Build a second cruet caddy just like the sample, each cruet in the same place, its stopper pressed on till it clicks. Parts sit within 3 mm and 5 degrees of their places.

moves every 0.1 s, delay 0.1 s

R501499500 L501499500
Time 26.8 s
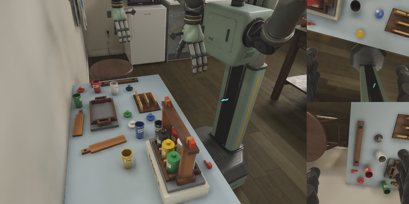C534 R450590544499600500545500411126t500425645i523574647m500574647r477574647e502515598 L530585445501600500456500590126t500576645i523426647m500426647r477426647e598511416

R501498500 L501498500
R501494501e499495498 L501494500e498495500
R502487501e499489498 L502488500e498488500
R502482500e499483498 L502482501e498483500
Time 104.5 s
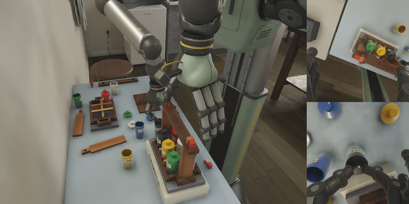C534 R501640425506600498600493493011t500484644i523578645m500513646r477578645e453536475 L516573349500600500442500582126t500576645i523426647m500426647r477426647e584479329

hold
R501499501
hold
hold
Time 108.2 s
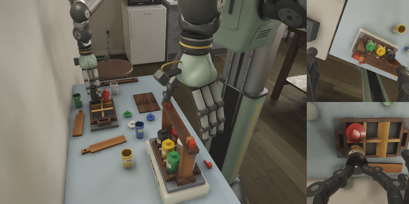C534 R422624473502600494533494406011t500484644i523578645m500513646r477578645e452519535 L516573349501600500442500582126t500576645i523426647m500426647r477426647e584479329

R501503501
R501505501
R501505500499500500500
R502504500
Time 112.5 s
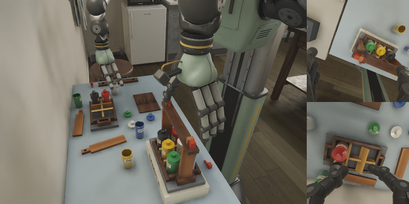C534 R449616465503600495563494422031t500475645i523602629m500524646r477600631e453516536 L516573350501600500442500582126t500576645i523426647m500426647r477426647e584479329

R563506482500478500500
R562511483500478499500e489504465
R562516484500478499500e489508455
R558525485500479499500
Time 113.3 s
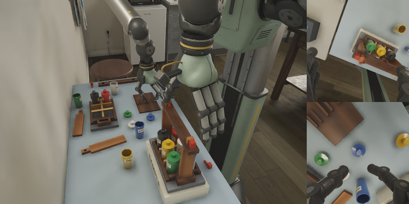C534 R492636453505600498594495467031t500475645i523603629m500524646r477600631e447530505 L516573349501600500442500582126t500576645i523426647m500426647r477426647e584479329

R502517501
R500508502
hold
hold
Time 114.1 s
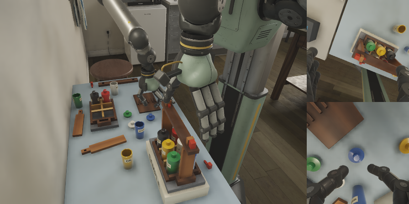C534 R492643453506600498595494468031t500475645i523603629m500524646r477600631e447534504 L516573349501600500442500582126t500576645i523426647m500426647r477426647e584479329

R501527499e503518494
R500524500t500501500m500499500r500502498e503517498
R500518500499501501500t500505500m500495500e502512499
R501511501t500508500m500492500
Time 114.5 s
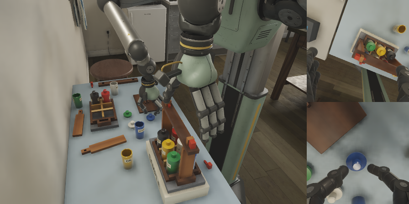C534 R492653453505600498594494468029t500476645i523603629m500523646r477600632e449541502 L516573349501600500442500582126t500576645i523426647m500426647r477426647e584479329

R501505501t500511500m500490500
Rt500502499m500497499
Rt500509497i500496503m500486495r500501499
Rt500516493i500494505m500475488r500498502
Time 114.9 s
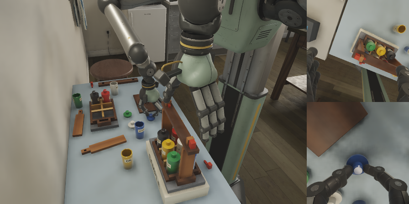C534 R492655453505600497594494467015t500483644i523602630m500515646r477599632e449542502 L516573349501600500442500582126t500576645i523426647m500426647r477426647e584479329

Rt500522490i500494505m500469483r500495504
Ri500494505m500471484r500494505
R501499501t500521490i500494505m500470484r500494505
R501494501i500493505r500494504
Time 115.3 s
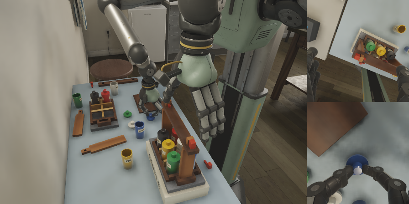C534 R492655453505600497594494467011t500484644i523595636m500513645r477594637e449542502 L516573349501600500442500582126t500576645i523426647m500426647r477426647e584479329

R500486499500499500500i500493504
R497473491500497500500i500493504
R493461481500495500500i500493504
R488456468500491500500i500493504
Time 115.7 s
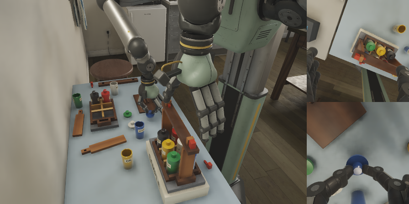C534 R490644449505600497596494471011t500484644i523586641m500513645r477585643e448535501 L516573349501600500442500582126t500576645i523426647m500426647r477426647e584479329

R484456458500488500500t500521490i500493504e500465470
R482459453501487500500e502466465
R483466454501488500500e505473466
R488481464500492500500
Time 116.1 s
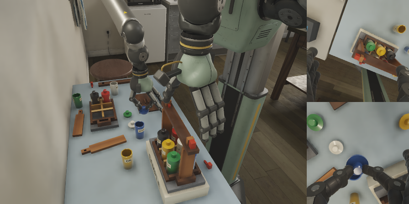C534 R483627429506600499599494489011t500485644i523580645m500513645r477585643e448522487 L516573349501600500442500582126t500576645i523426647m500426647r477426647e584479329

R492496476500495500500
R496507490
R499510499
R500507502
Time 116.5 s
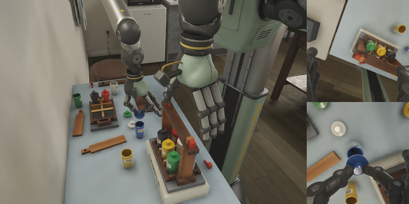C534 R481629423506600500600494493011t500485644i523579645m500513645r477585643e450522482 L516573349501600500442500582126t500576645i523426647m500426647r477426647e584479329

hold
R501500501
hold
hold
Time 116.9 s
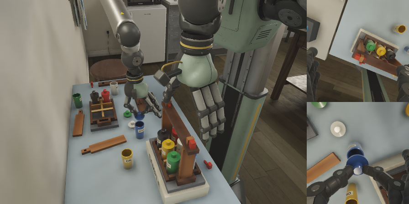C534 R481629423506600500600494493011t500485644i523579645m500513645r477585643e450523482 L516573349501600500442500582126t500576645i523426647m500426647r477426647e584479329

R500501501
R500504501
R500505502
R500505502
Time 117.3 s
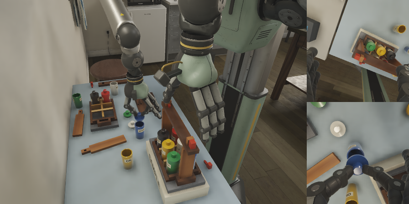C534 R481631423506600500600494493011t500485644i523579645m500513645r477585643e450524482 L516573349501600500442500582126t500576645i523426647m500426647r477426647e584479329

R500505502
R500505501500500501500
R500505501
R500505501
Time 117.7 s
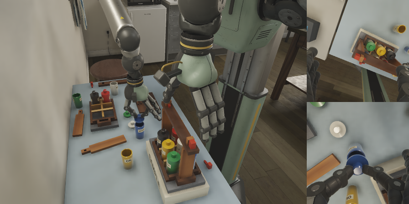C534 R480633423505600500600495493011t500485644i523579645m500513645r477585643e450526481 L516573349501600500442500582126t500576645i523426647m500426647r477426647e584479329

R500505501
R501505501
R501505501
R501505501
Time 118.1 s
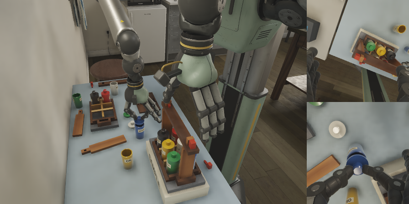C534 R480636423505600500600495493011t500485644i523579645m500513645r477585643e450527481 L516573349501600500442500582126t500576645i523426647m500426647r477426647e584479329

R500504501
R500504501
R500505501
R501505502
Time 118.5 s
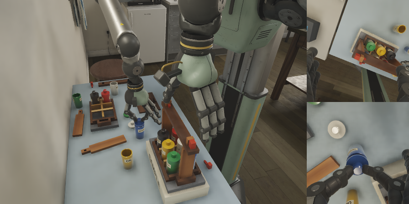C534 R480638423505600500600495493011t500485644i523579645m500513645r477585643e450529480 L516573349501600500442500582126t500576645i523426647m500426647r477426647e584479329

R501505502
R501505501
R501505501
hold
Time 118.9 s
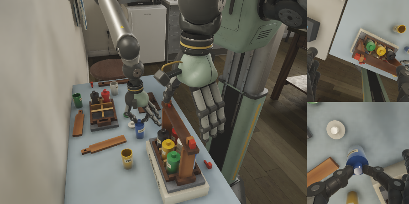C534 R480640423505600500600495493011t500485644i523579645m500514645r477585643e451530480 L516573349500600500442500582126t500576645i523426647m500426647r477426647e584479329

hold
R500499501
hold
hold
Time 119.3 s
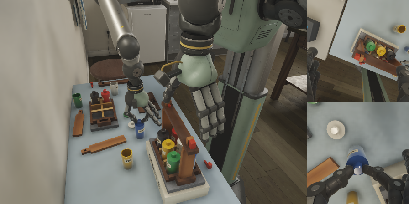C534 R480639423505600500600495493011t500485644i523579645m500514645r477585643e450530480 L516573349501600500442500582126t500576645i523426647m500426647r477426647e584479329

R501500501
hold
hold
R501494502
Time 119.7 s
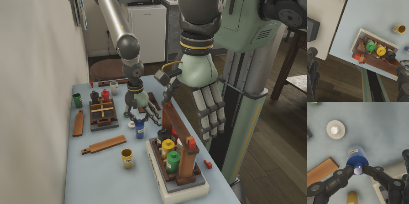C534 R480639423505600500600495493011t500485644i523579645m500514645r477585643e450530480 L516573349500600500442500582126t500576645i523426647m500426647r477426647e584479329

R500485502500502500500
R496471504500513500500
R491461508500525500500
R483463515501536501500
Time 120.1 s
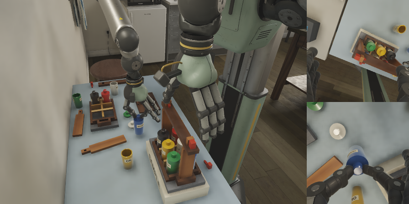C534 R478628424505600499596495474011t500485644i523579645m500514645r477585643e449525486 L516573349501600500442500582126t500576645i523426647m500426647r477426647e584479329

R475471521501543501500e494485533
R470481524501546500500
R468489525501547500500
R468496526501548500500
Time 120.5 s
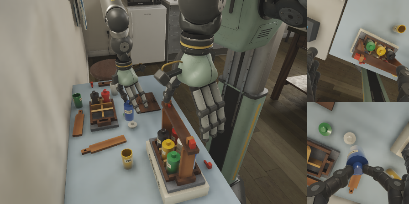C534 R466620434503600497559496419011t500485644i523579645m500514645r477585643e447521501 L516573349501600500442500582126t500576645i523426647m500426647r477426647e584479329

R468498525500547501500
R466499527500548501500e501503534
R465500527499546500500e502502533
R468502525499538500500e504502527
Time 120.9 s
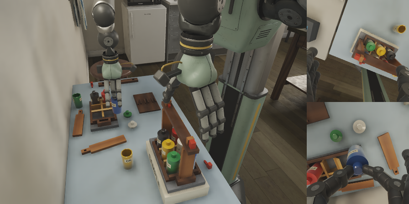C534 R451620445500600496492496400011t500485644i523579645m500514645r477585643e447523516 L516573349501600500442500582126t500576645i523426647m500426647r477426647e584479329

R472506522499528500500
R484510513500515500500
R495511505
R501507500
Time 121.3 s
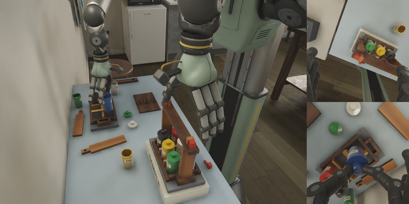C534 R443624451500600495466495406011t500485644i523579645m500514645r477585643e448525522 L516573350501600500442500582126t500576645i523426647m500426647r477426647e584479329

R502501500500500501500
hold
hold
hold
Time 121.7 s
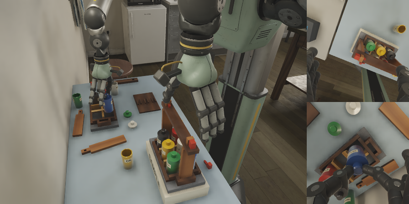C534 R443624451499600495466495406011t500485644i523579645m500514645r477585643e448525522 L516573349501600500442500582126t500576645i523426647m500426647r477426647e584479329

hold
hold
R500501500499500500500
R500504499
R500505500499500501500
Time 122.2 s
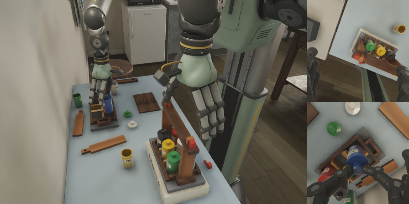C534 R443626450499600494466494406011t500485644i523579645m500514645r477585643e448526522 L516573349501600500442500582126t500576645i523426647m500426647r477426647e584479329

R500504500499500501500
R500504501
R501505501
R501505501
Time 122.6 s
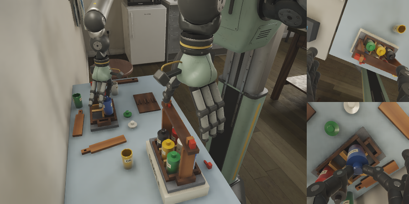C534 R442628450498600493466493406011t500485644i523579645m500514645r477585643e448527522 L516573349501600500442500582126t500576645i523426647m500426647r477426647e584479329

R501505501
R501505500
R501505500
R501504501
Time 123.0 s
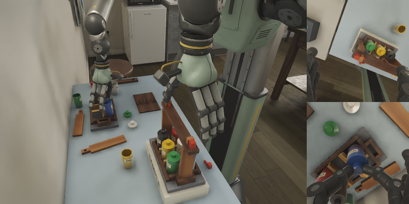C534 R442630450498600493466493406011t500485644i523579645m500514645r477585643e448529522 L516573349501600500442500582126t500576645i523426647m500426647r477426647e584479329

R501504501
R501505501
R501499501
hold
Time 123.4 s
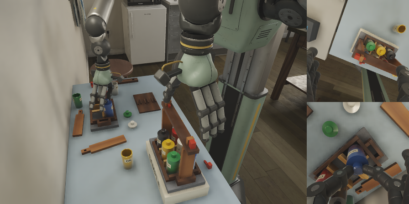C534 R443631450498600494466493406011t500485644i523579645m500514645r477585643e448529522 L516573349501600500442500582126t500576645i523426647m500426647r477426647e584479329

hold
R501498500
hold
hold
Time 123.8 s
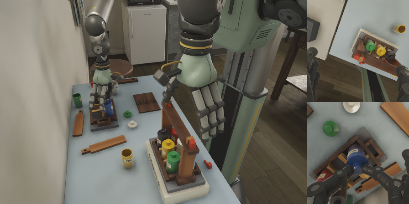C534 R442631450498600493466493406011t500485644i523579645m500514645r477585643e448529522 L516573349501600500442500582126t500576645i523426647m500426647r477426647e584479329

hold
R501495501
R501491501
R501488500
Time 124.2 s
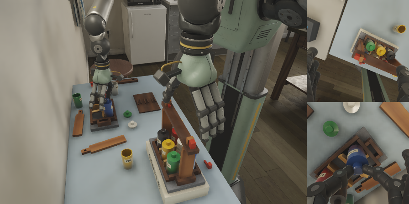C534 R442629450498600493466493406011t500485644i523579645m500514645r477585643e449528522 L516573349501600500442500582126t500576645i523426647m500426647r477426647e584479329

R501486501
R501488501
R501491501501500501500
R501495501501500502500
